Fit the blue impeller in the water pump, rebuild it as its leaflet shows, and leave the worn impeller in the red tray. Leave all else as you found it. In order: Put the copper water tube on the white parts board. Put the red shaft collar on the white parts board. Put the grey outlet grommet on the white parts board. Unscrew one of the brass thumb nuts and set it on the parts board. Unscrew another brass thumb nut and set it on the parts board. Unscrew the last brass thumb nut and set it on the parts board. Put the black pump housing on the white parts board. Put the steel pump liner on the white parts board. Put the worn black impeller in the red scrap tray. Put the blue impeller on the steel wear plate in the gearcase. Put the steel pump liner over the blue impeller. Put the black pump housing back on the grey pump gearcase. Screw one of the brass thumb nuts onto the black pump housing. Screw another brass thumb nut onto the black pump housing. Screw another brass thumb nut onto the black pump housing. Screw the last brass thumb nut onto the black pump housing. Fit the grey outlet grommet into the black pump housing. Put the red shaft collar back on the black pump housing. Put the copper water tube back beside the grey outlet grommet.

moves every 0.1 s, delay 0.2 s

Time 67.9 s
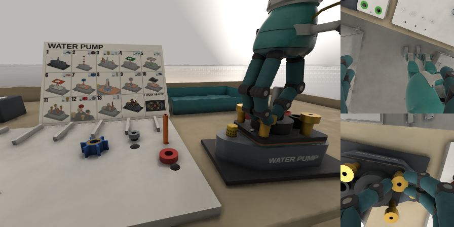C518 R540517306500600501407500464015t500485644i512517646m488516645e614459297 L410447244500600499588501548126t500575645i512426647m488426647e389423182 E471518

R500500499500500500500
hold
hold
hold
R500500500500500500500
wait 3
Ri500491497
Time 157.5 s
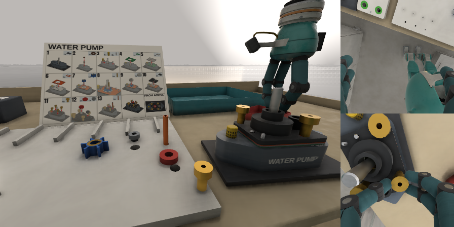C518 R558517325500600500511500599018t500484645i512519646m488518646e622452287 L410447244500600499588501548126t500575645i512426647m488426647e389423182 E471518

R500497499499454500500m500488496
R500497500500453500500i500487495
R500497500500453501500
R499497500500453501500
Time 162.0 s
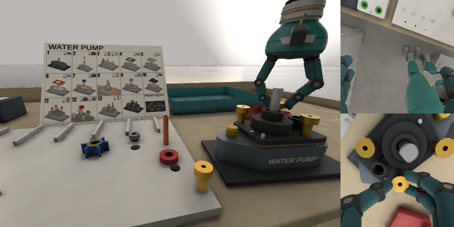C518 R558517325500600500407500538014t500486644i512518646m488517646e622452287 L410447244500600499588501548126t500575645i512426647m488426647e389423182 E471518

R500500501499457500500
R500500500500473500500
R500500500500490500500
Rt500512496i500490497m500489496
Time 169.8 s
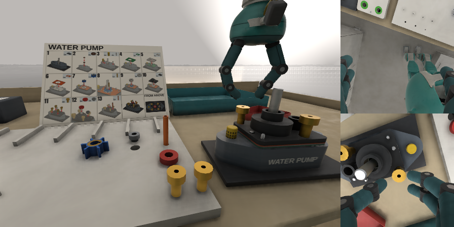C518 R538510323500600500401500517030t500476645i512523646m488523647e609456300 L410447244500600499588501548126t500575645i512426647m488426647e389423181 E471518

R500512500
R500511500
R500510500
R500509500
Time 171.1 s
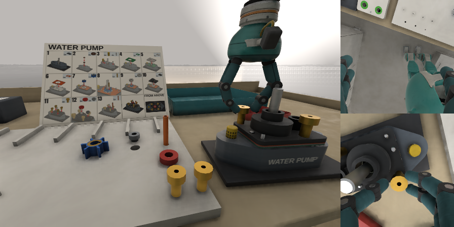C518 R538518324500600500401500514023t500479645i512519646m488519647e610458301 L410448244500600499588501548126t500575645i512426647m488426647e389423181 E471518

R500500500500471500500t500502499i500498499m500497499
R500500500500457500500t500507497i500494497m500494497
R500500500500447501500t500510496i500491497m500492497
R500500501499443500500t500510496i500490497m500492497e501499500
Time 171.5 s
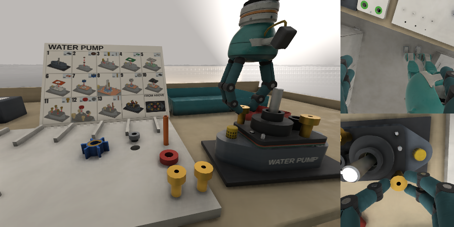C518 R538518324500600500402500482019t500481645i512518647m488517647e610459301 L410448244500600499588501548126t500575645i512426647m488426647e389423181 E471518

R500500501499441500500t500510496i500491497
R499500501500441500500
R499499500500441500500t500511496i500490497m500491497
R500500500500442500500t500513495i500489496m500490496
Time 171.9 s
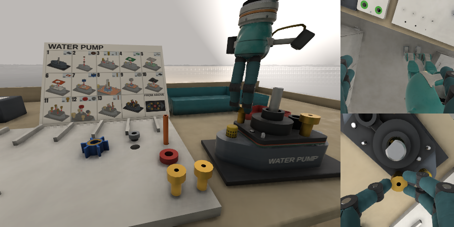C518 R538518324500600500461500408015t500484644i512516646m488516646e609459301 L410447244500600499588501548126t500575645i512426647m488426647e389423182 E471518

R499500500499446500500
R500500500500466500500
Rt500510496i500491497m500492497
R500500500500498500500t500508497i500493498m500494498
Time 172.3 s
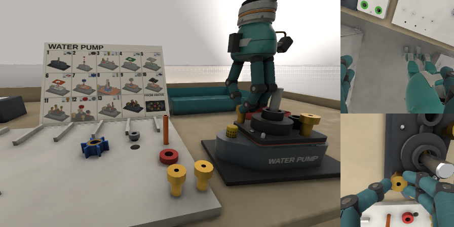C518 R537518324500600500529500404015t500484644i512516646m488515646e609460302 L410447244500600499588501548126t500575645i512426647m488426647e389423182 E471518

Rt500509496i500492497m500493498
Rt500508497i500493497m500494498
Rt500506498i500495498m500496499
R501500500500501500500t500502499i500498499m500498499
R501500500500504500500t500499500i500501500m500501500
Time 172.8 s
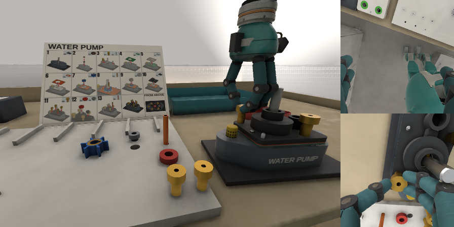C518 R537518324500600500534500406015t500483644i512516646m488516646e609460302 L410447244500600499588501548126t500575645i512426647m488426647e389423182 E471518

R501500500500517500500t500498500i500502500m500502500e500496499
R501500500500532500500
R501500500500545500500
R501500500500553500500
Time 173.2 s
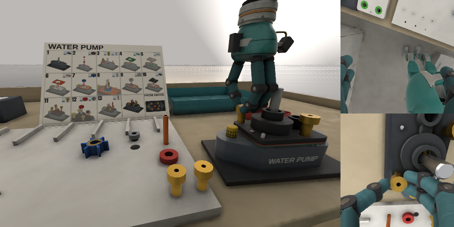C518 R538517324500600500508500400021t500481645i512518646m488518646e609459301 L410447244500600499588501548126t500575645i512426647m488426647e389423182 E471518

R500500500501557500500
R500500500501558499500m500499499
R501500499500558500500e500496499
R501500499500558500500
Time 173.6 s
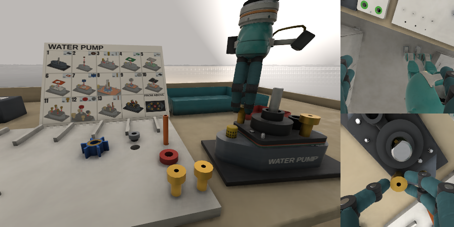C518 R538518324500600500431501428021t500481644i512519646m488519646e609459301 L410447244500600499588501548126t500575645i512426647m488426647e389423182 E471518

R501500499500558500500m500499500
R500499499501554500500
R500500500501534500500
R500500500500512500500
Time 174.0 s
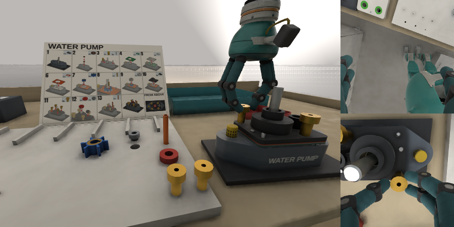C518 R538517324500600500400500497021t500481644i512519646m488519646e610458301 L410447244500600499588501548126t500575645i512426647m488426647e389423182 E471518

hold
hold
R500500500500499500500t500502501i500497501m500501501
R500500500500498500500t500503501
R500500500500497500500t500499500i500501500
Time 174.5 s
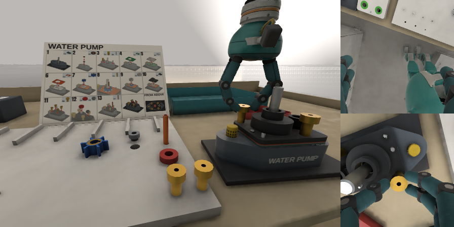C518 R538517324500600500401500517021t500481644i512519646m488519646e610458301 L410447244500600499588501548126t500575645i512426647m488426647e389423182 E471518

R500500500500494500500t500504498i500497498m500495498
R500500501500484500500t500507497i500494497m500492497
R500500501499471500500t500505498i500496498m500494498
R500500501499457500500t500506498i500495499e500499500
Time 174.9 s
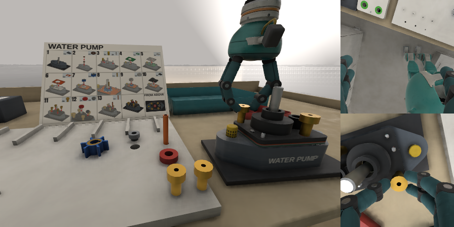C518 R538517324500600500401500511020t500482645i512518646m488519647e610458301 L410447244500600499588501548126t500575645i512426647m488426647e389423182 E471518

R500500501500447500500t500508497i500494498m500493498
R500500501500443500500t500510497i500493498m500492498
R499500501500441500500t500511496i500491497m500491497
R499500501499441500500t500512495i500490497m500489497
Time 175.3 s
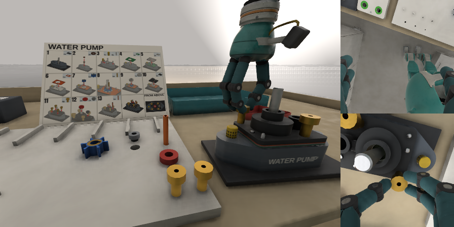C518 R538518324500600500412500452017t500483644i512517646m488518646e610458301 L410447244500600499588501548126t500575645i512426647m488426647e389423181 E471518

R499500500499442500500t500513494i500490496m500488496
R499500500500442501500t500514494i500488496m500487496e499499500
R499500500500445501500
R500500499500466500500
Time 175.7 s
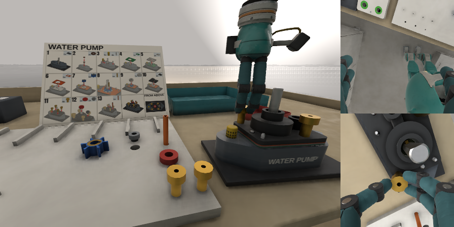C518 R538518324500600500482500402016t500484644i512516646m488518646e609460302 L410447244500600499588501548126t500575645i512426647m488426647e389423182 E471518

R500500500500489500500
hold
hold
R500500500500501500500t500511496i500492497m500490497
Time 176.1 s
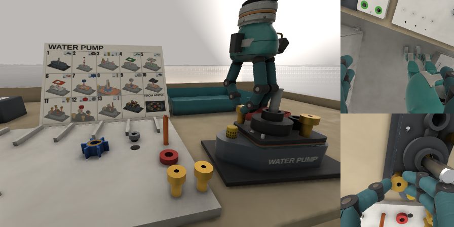C518 R538518324500600500534500406016t500484644i512516646m488517646e609460302 L410447244500600499588501548126t500575645i512426647m488426647e389423182 E471518

R500500500500504500500t500504499i500497499m500497499
R501500500500517500500t500499500i500501500m500501500
R501500500500531500500t500498500i500502500m500502500
R501500500500545499500i500502500
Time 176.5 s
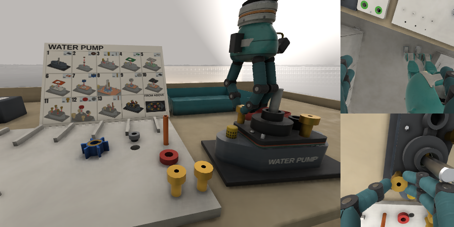C518 R538518324500600500522500403018t500483645i512516646m488519647e609460301 L410447244500600499588501548126t500575645i512426647m488426647e389423182 E471518

R501500500500554499500
R500500499501558500500e500496499
R500500499501558500500
R501500499500558500500
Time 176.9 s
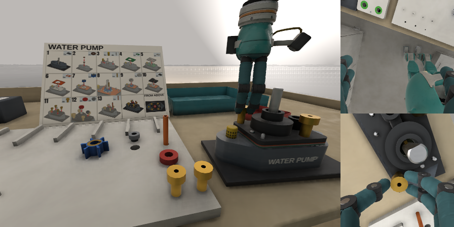C518 R538518324500600500458500409021t500481645i512518646m488520647e609460301 L410447244500600499588501548126t500575645i512426647m488426647e389423182 E471518

R501500499500558500500
R500500500500558500500
R500500500500555499500
R500500499500534499500e499496500
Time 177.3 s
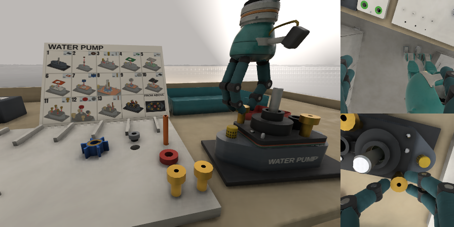C518 R538518324500600500403500475021t500481645i512518646m488520647e610459301 L410447244500600499588501548126t500575645i512426647m488426647e389423182 E471518

R500500500501511500500
hold
R501500500500500500500
Rt500502501i500501501m500496500
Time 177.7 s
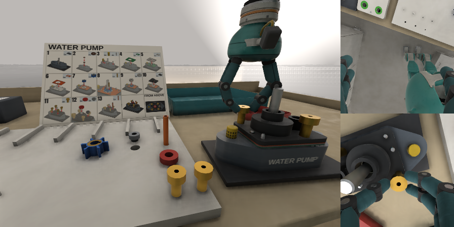C518 R538518324500600500401500516021t500481645i512519646m488520647e610458301 L410447244500600499588501548126t500575645i512426647m488426647e389423181 E471518

Rt500502500i500498500m500497499
R500500500500498500500t500506498i500495498m500495498
R500500500500497500500i500494498
R500500500499495500500t500507497i500494498m500495498
R500500501499484500500t500508497i500493498m500494498
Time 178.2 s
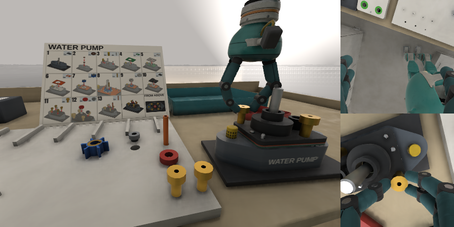C518 R538518324500600500401500515019t500483645i512519646m488518646e610458301 L410447244500600499588501548126t500575645i512426647m488426647e389423181 E471518

R500500501500471500500t500509497i500492498m500493498
R500500501500457501500t500509497i500491498m500492498
R500500501500447501500t500510496i500491497
R499500501500442500500t500511496i500490497m500491498
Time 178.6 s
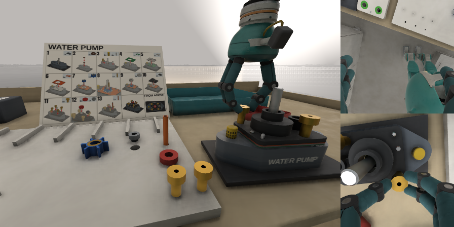C518 R538518324500600500400500490016t500484644i512518646m488517646e610458301 L410447244500600499588501548126t500575645i512426647m488426647e389423181 E471518

R499500500500441500500t500512495i500489496m500490497
R499500500499442500500t500514494i500488496m500489496
R499500500499442500500e499499501
R499500500500441501500
